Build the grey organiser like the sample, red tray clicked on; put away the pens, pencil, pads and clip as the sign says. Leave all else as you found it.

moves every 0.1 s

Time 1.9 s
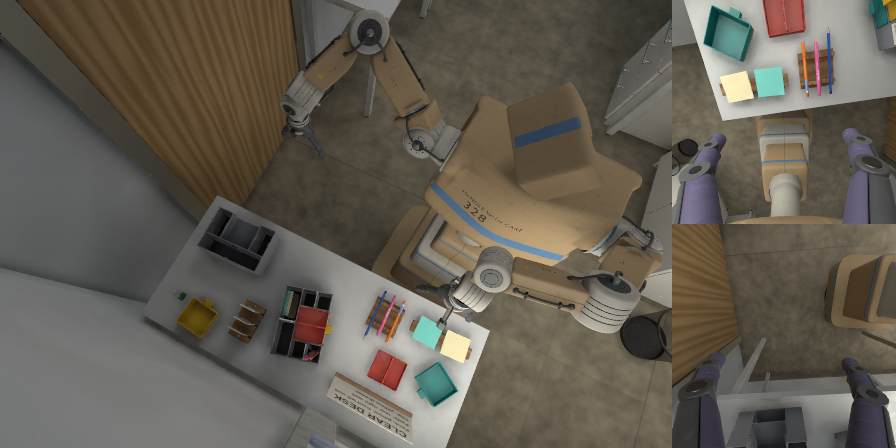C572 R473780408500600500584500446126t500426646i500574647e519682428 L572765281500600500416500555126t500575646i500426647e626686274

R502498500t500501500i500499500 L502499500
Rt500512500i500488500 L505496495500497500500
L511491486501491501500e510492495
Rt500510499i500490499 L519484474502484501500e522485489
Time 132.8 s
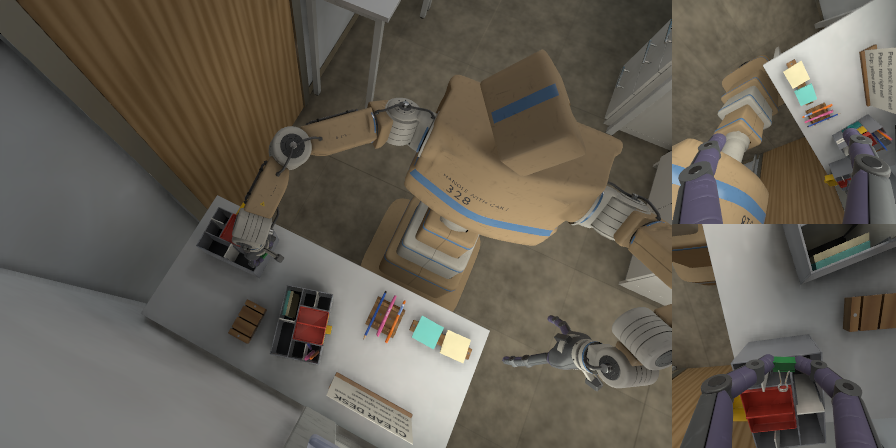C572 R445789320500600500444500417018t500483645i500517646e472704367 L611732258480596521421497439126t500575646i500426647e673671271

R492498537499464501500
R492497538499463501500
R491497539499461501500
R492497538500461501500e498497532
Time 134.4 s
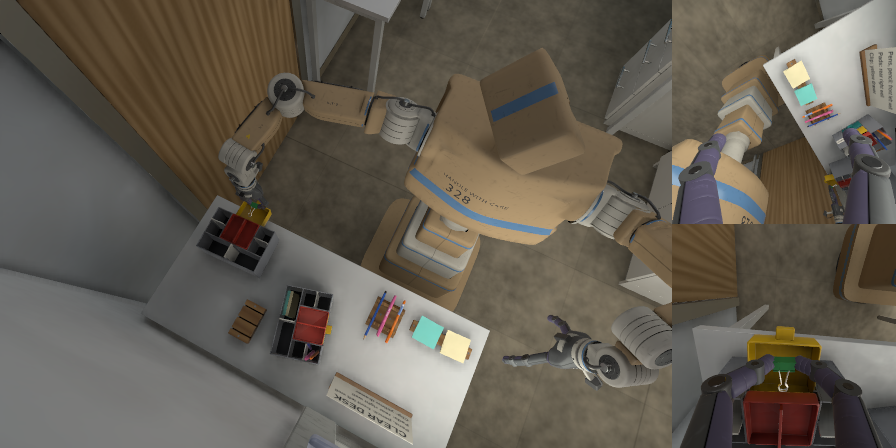C572 R432802366497600494591500459018t500483645i500517646e469713407 L611732258480596520421497439126t500575646i500426647e673671270

hold
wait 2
R502498499
hold
R501498499
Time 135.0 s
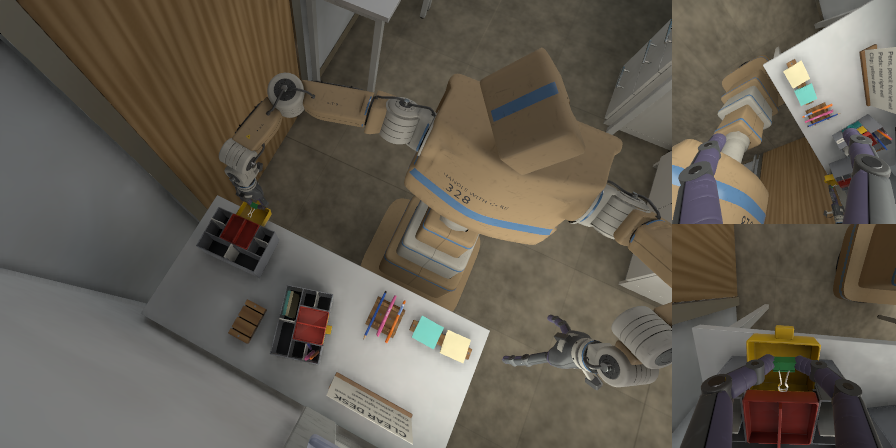C572 R432802365497600493591500459018t500483645i500517646e469713407 L611732258480596520421497439126t500575646i500426647e673671270

hold
hold
R501506501500501500500
R500514501499502500500
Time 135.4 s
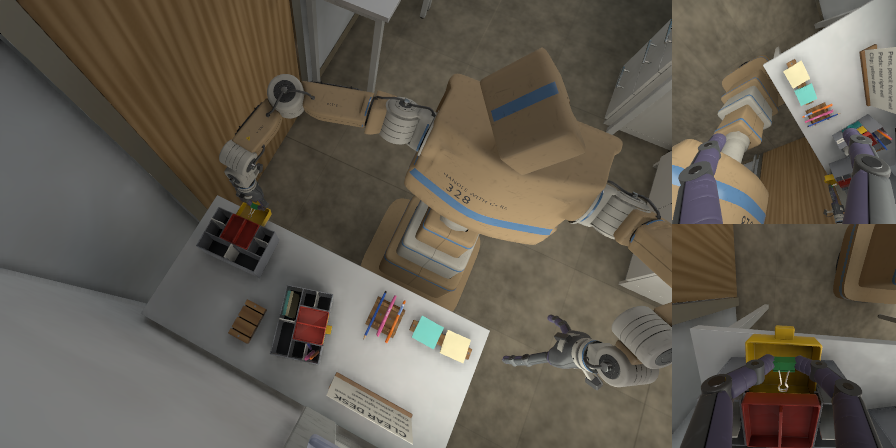C572 R432804365497600493591500458018t500483645i500517646e469714406 L611732258480596520421497439126t500575646i500426647e673671270

R500517500499502500500
R500516500e498508493
R501514500e499508493
R501512500e499507494
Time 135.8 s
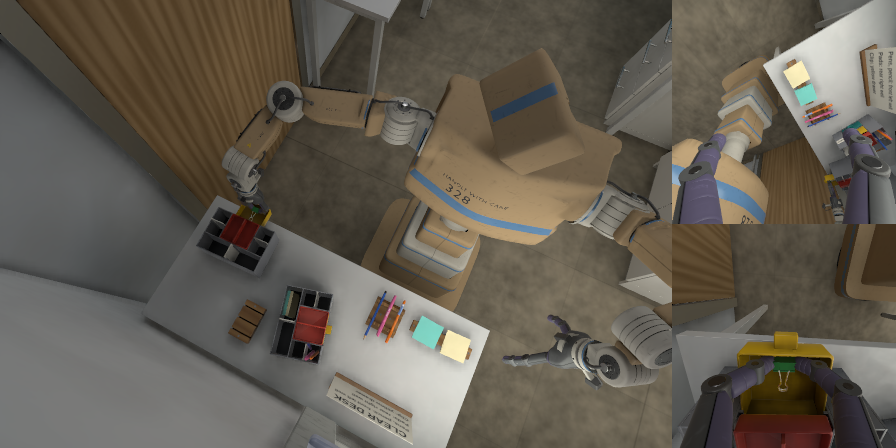C572 R432811365497600493590499457018t500483645i500517646e468716404 L611732258480596520421497439126t500575646i500426647e672671271

R501506500e500505496
R502501500e500502498
hold
hold
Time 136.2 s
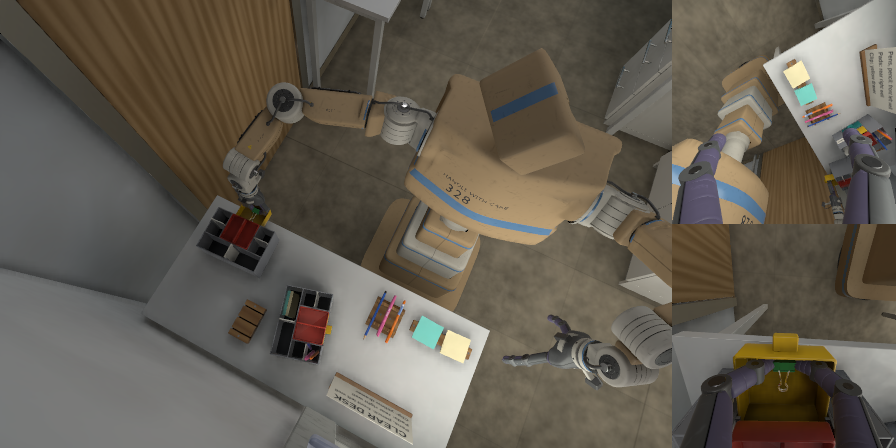C572 R432813365497600493590500457018t500483645i500517646e468717404 L611732258480596520421497439126t500575646i500426647e672671271

Rt500511496i500483493
Rt500504499i500494498
Rt500499500i500501500
Rt500497500i500503500
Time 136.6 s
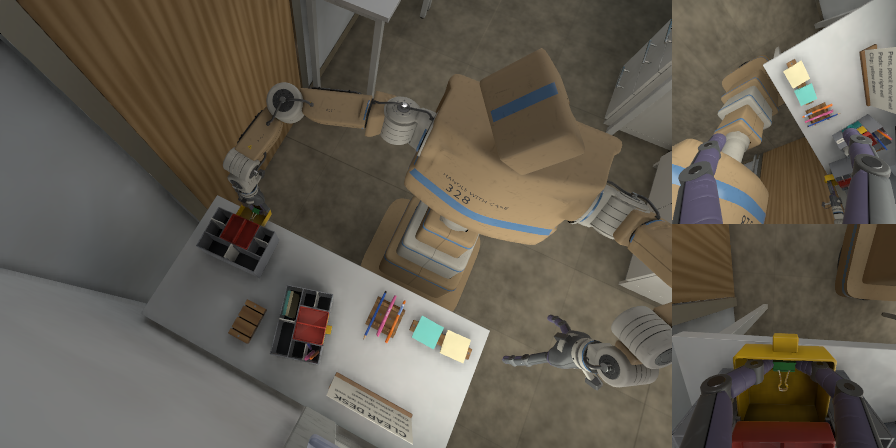C572 R432813365497600493590500457020t500482646i500519646e468717404 L611732258480596520421497439126t500575646i500426647e672671271

Rt500497500i500503500
hold
hold
hold
R501496501
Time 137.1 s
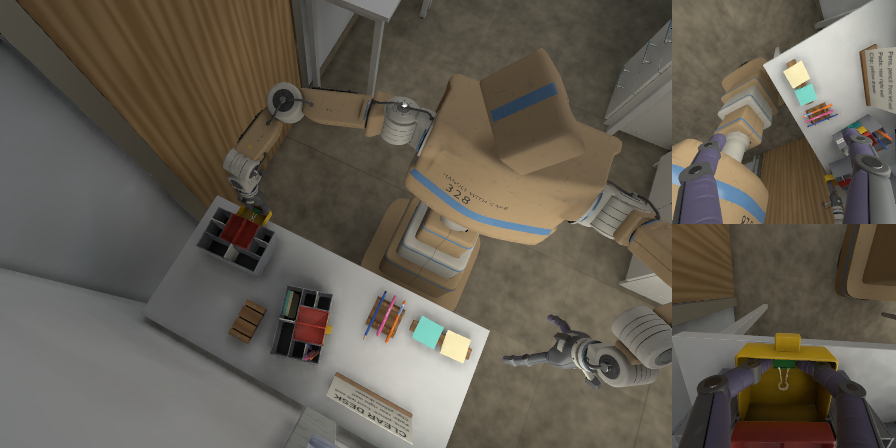C572 R432813365497600493590500457026t500479646i500521646e468717404 L611732258480596520421497439126t500575646i500426647e672671271

R502487501
R502477502t500499500i500501500
R502474502t500498500
R502478502i500502500
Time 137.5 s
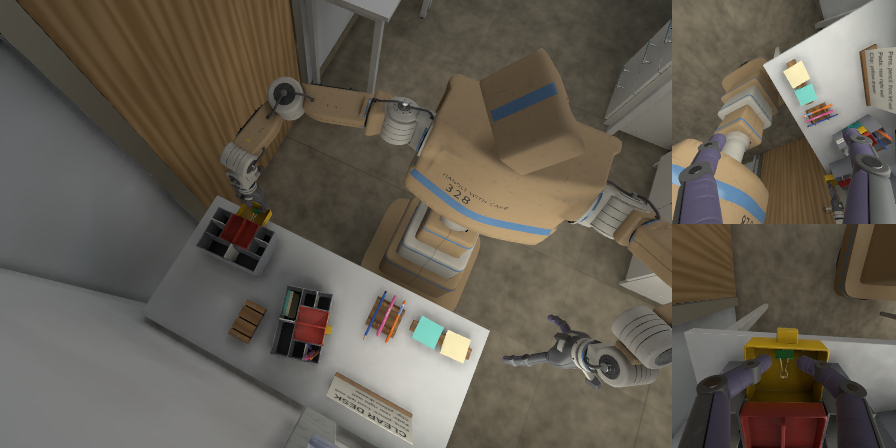C572 R432805365497600493590500457028t500478646i500522646e469716407 L611732258480596520421497439126t500575646i500426647e672671271

R502486501
Rt500499500
hold
hold
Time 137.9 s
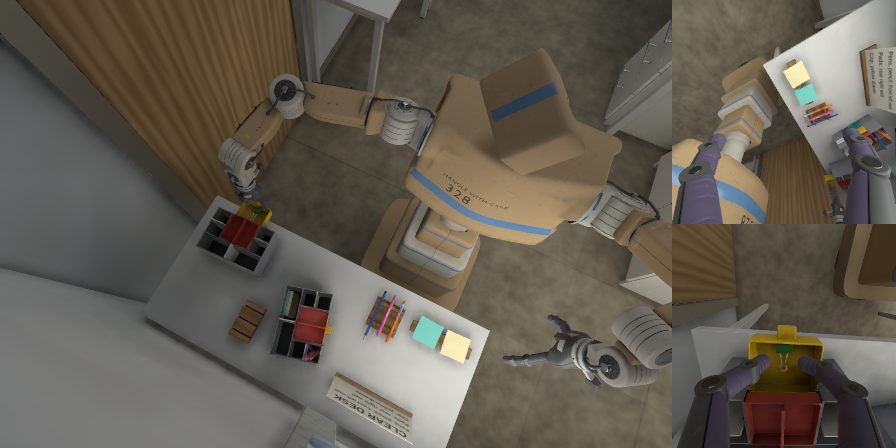C572 R432802366497600493590500457031t500476646i500523646e469715408 L611732258480596520421497439126t500575646i500426647e672671271

hold
R507500512500500501500t500504500i500496500
R512503522499499501500
R514509526498498501500t500504500
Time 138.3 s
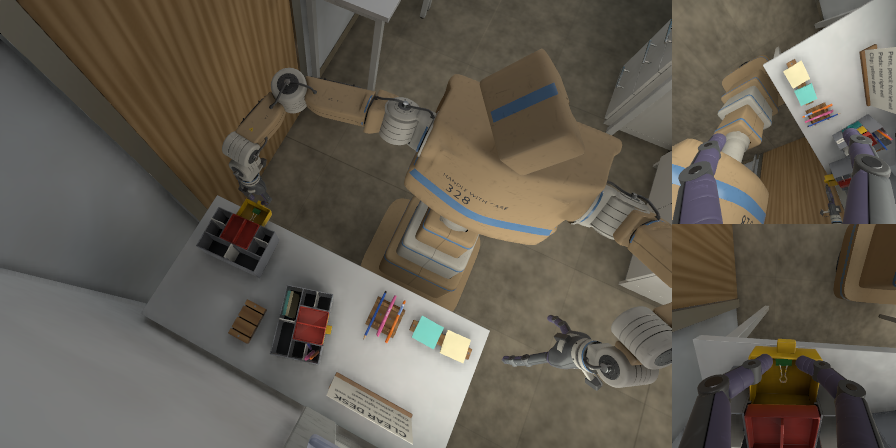C572 R435804371496600492591500458024t500480646i500520646e471717413 L611732258480596520421497439126t500575646i500426647e672671271

R513516523t500504500i500496500
R508520514499499501500t500504500
R502518503t500504500i500496500
R499510496498500501500t500504500i500496500
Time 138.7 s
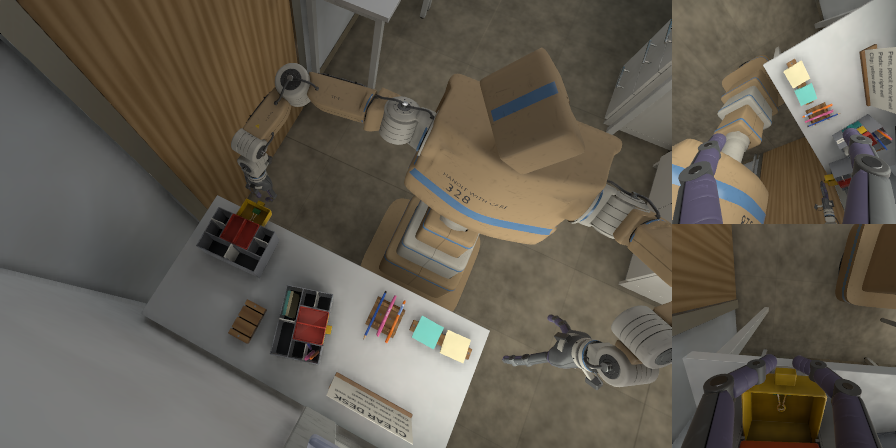C572 R437811376495599491591501459016t500484646i500517646e473719419 L611732258480596520421497439126t500575646i500426647e672671271

R498501493496500501500t500504500
R498495492t500504500i500496500
R497493489t500504500i500496500
R494493484t500504500
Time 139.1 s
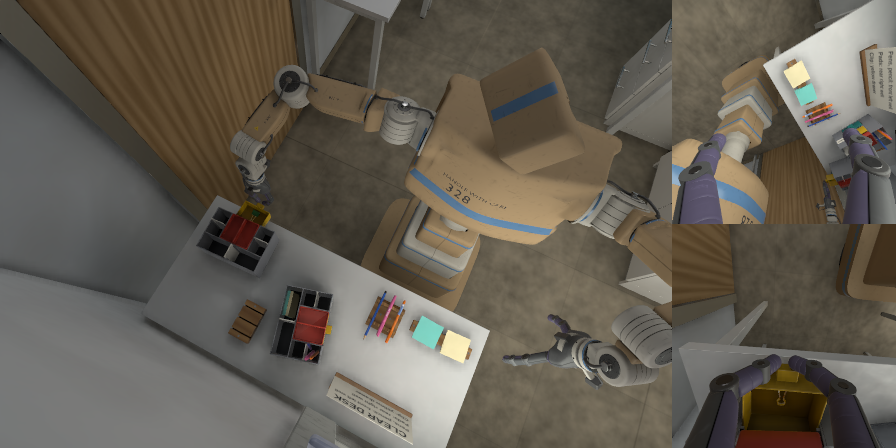C572 R435811371495599487591500459006t500489646i500512646e472719417 L611732258480596520421497439126t500575646i500426647e672671271

R492495480t500504500i500496500
R491497475t500505500i500496500
R490498474t500504500i500496500
R492498479t500503500i500496500
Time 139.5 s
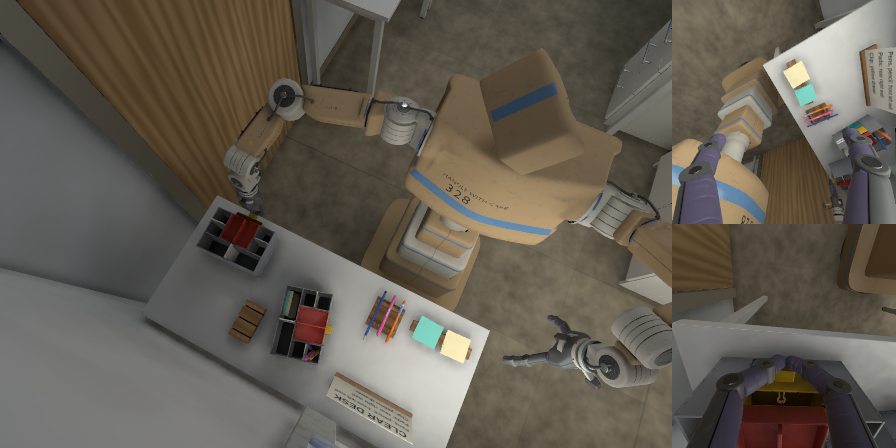C572 R430811361495599487591500459000t500494646i500509646e469717407 L611732258480596520421497439126t500575646i500426647e672671271

R495498486i500496500
R498498494t500503499i500496499
Rt500505498i500494498
hold
Rt500509496i500488494
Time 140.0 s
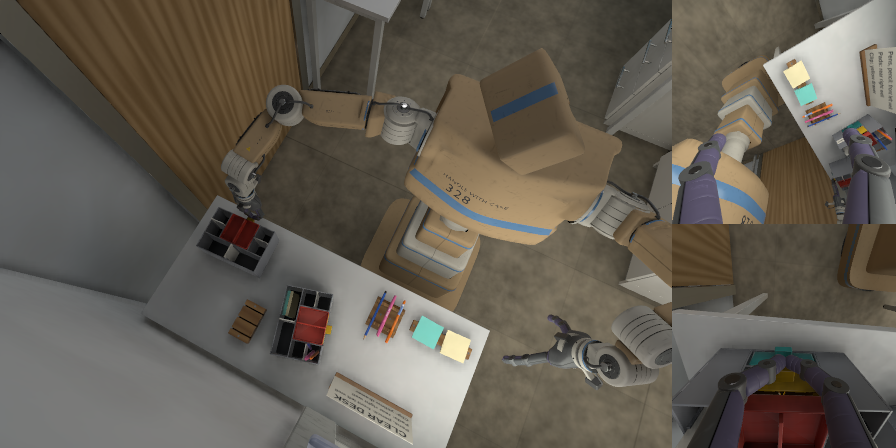C572 R429811358495599487591500459000t500495646i500508647e468717402 L611732258480596520421497439126t500575646i500426647e673671271

R502497501i500487493
R505491508t500496500i500500499
R510483514500501500500t500470502i500527502
R519474510499505498500t500456501i500545501
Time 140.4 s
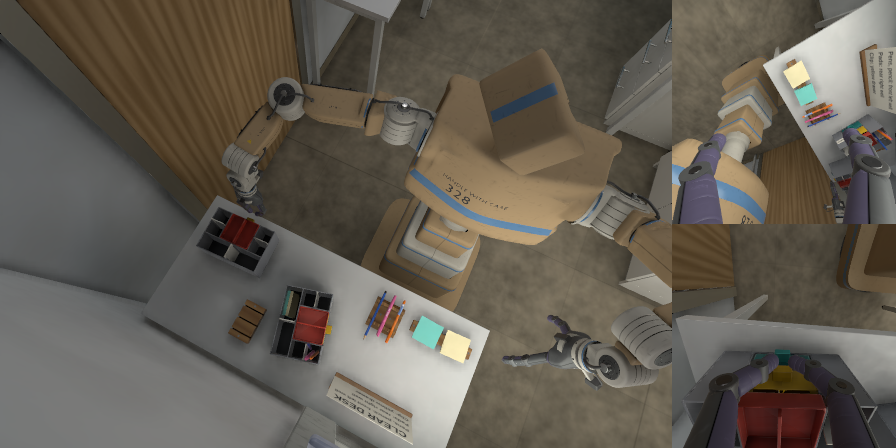C572 R432806362495599487591499458026t500477648i500520648e469717407 L611732258480596520421497439126t500575646i500426647e672671271

R528468500498509494500t500459499i500542500
R538474485497514489500
R546485473496518486500t500491498
R550492467497519485500
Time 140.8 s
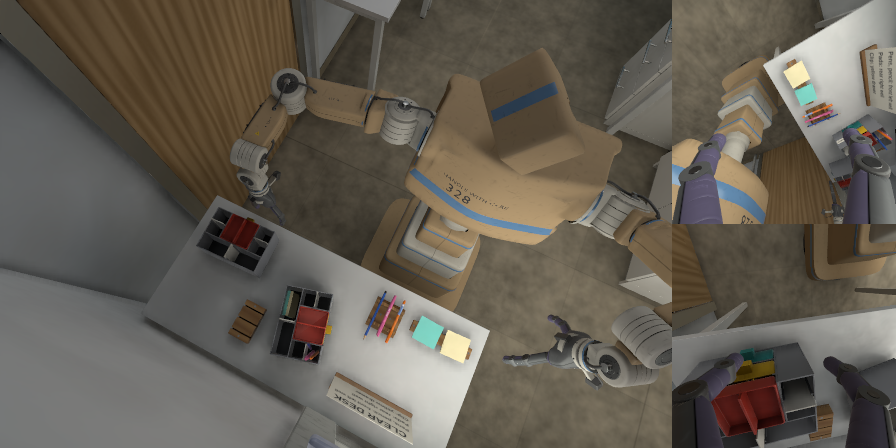C572 R445798356504598483581487442090t500446646i500553647e470716412 L611732258480596520421497439126t500575646i500426647e672671271

R552494465497518485500e497495488
R551495464498517486500e497494485
R551496464499517486500e496495481
R552497464499516485500
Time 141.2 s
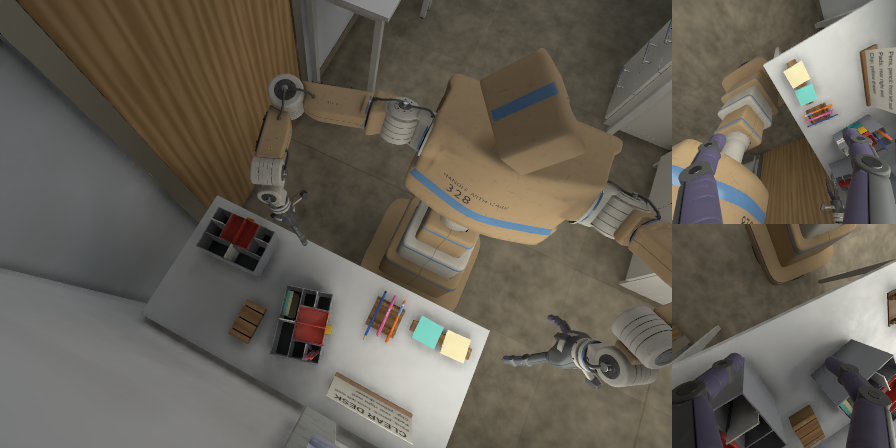C572 R469796339520595477556470423092t500446646i500554647e469714406 L611732258480596520421497439126t500575646i500426647e672671270

R552497464499516485500
R552498463500516485500
R550499464501515485500
R550499463501514485500
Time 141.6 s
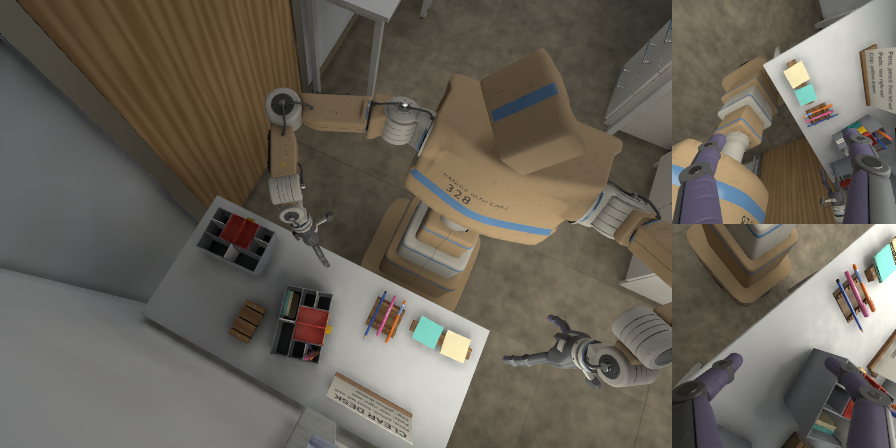C572 R488796325531591473534462414092t500445646i500554647e467714397 L611732258480596520421497439126t500575646i500426647e672671271

R552500463502514485500e499504466
R552501462502514485500e502504464
R552502463503514485500
R550502464503514484500
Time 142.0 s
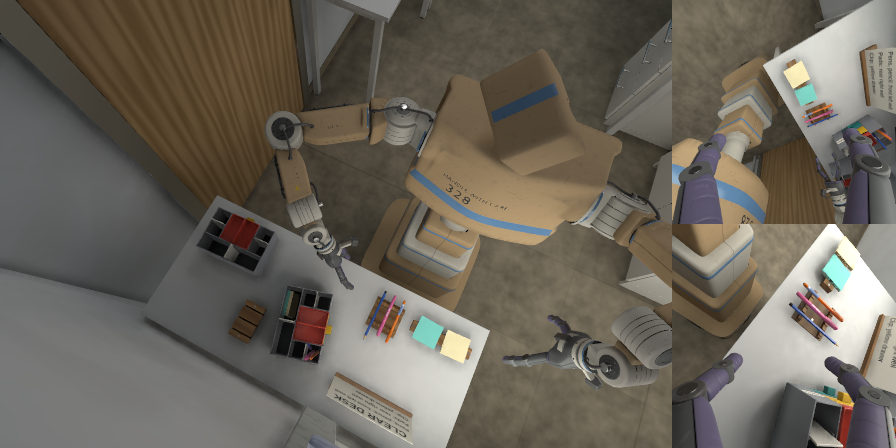C572 R512796307545583468504462407092t500445646i500554647e468716382 L611732258480596520421497439126t500575646i500426647e672671271

R551502464504514484500
R551503463505513484500
R551504463505513484500e513518462
R551506463505513483500e516521463
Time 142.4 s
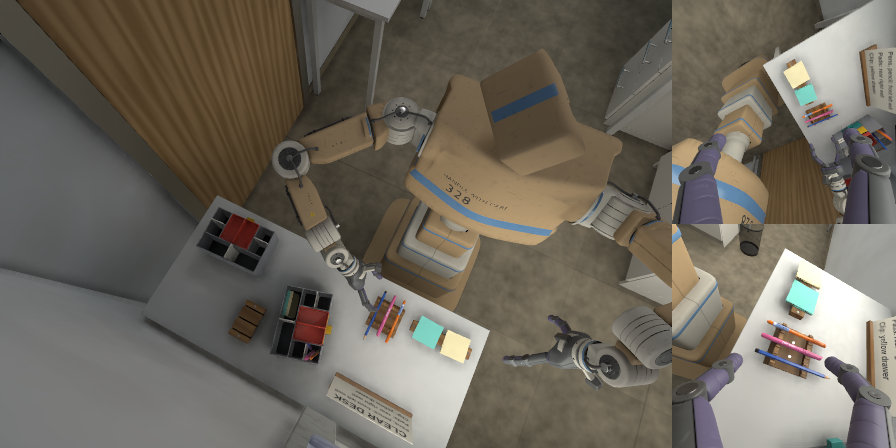C572 R533798292557574465479472406092t500445646i500554647e472723366 L611732258480596520421497439126t500575646i500426647e672671271

R550507464506513483500
R551508464508513482500
R550510464508513481500
R545515469507511482500
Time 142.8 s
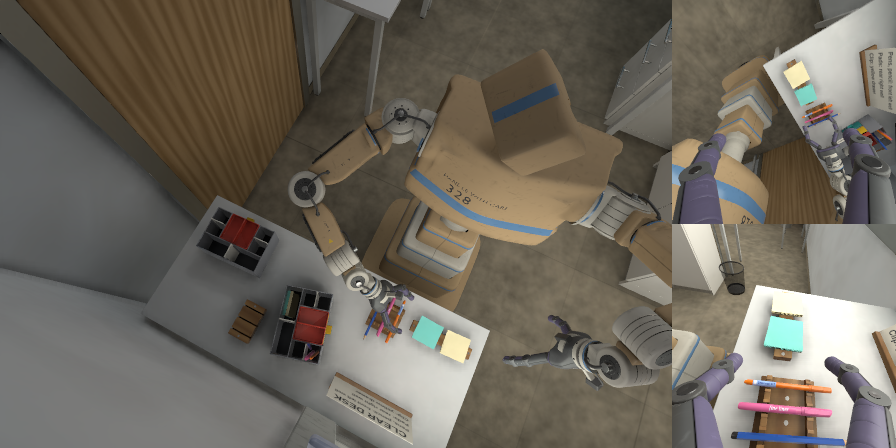C572 R553802276568563462457491410092t500445646i500554647e481735352 L611732258480596520421497439126t500575646i500426647e673671271

R536520476506509486500
R523521486504506492500
R513519493e515513491
R505511499
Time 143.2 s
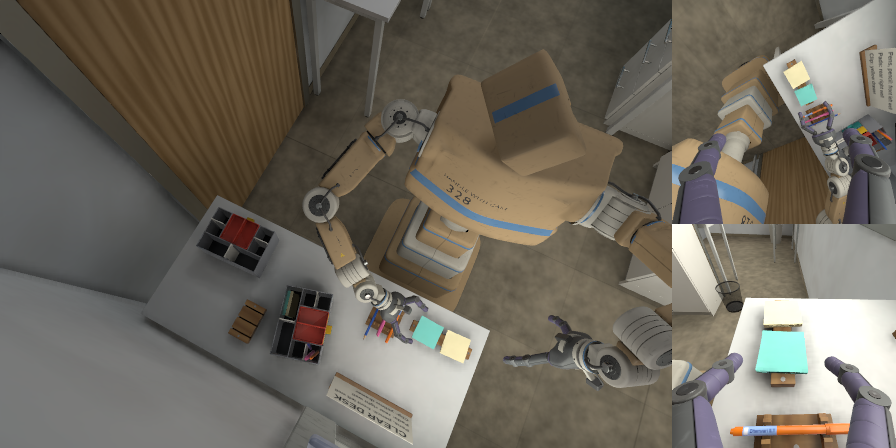C572 R562810271571558460451500413092t500445646i500554647e490744345 L611732258480596520421497439126t500575646i500426647e673671271

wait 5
R500499501
hold
R500499502
hold
hold
